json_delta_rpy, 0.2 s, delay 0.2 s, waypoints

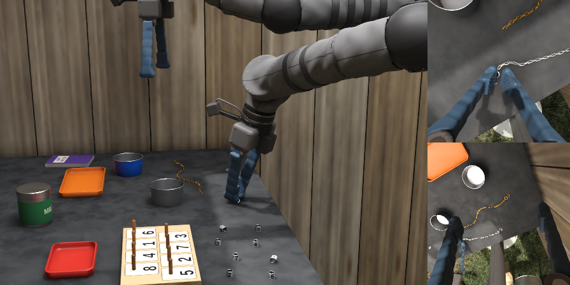R 613 -527 238, 0 0 -100, -50 -87 0, 124. L 531 -231 17, 18 -23 -96, -80 -60 0, 7. Camera 977 886 459, -33 -91 -27, -94 34 -1

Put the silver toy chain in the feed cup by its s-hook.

{"right": {"position": {"x": 0.5, "y": 0.0, "z": -0.3}}, "left": {"position": {"x": 7.7, "y": 6.0, "z": -4.2}, "rotation": {"roll": 0.0, "pitch": 0.1, "yaw": 0.2}, "grip": 0.07}}
